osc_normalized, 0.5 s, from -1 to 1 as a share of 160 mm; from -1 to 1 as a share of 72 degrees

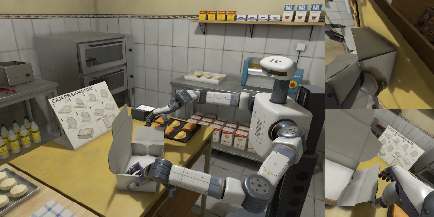R 649 -18 1001, 19 11 -98, 96 -23 16, 70, tips 15 4 125, 21 89 125, 4 89 125, -13 90 122, -28 92 108. L 733 311 908, 79 -3 -61, 14 98 14, 4, tips 18 -27 123, 22 -46 124, 7 -45 125, -12 -45 120, -28 -48 109. Base. Camera 574 1088 1568, 3 -92 -38, -100 -4 1

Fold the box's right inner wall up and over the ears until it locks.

[0.070, 0.144, 0.024, -0.201, -0.087, 0.302, -0.45, -0.005, -0.012, -0.002, 0.000, 0.000, 0.000, 0.000, 0.000, 0.000, 0.000, 0.000, 0.000, 0.000, 0.000, 0.000, 0.000, 0.000, 0.000, 0.000, 0.000, 0.000, 1.00, 0.000, 0.000, 0.000, 0.000, 0.000, 0.000, 0.000, 0.000, 0.000, 0.000, 0.000, 0.000, 0.000, 0.000, 0.000, 0.000, 0.000, 0.000]
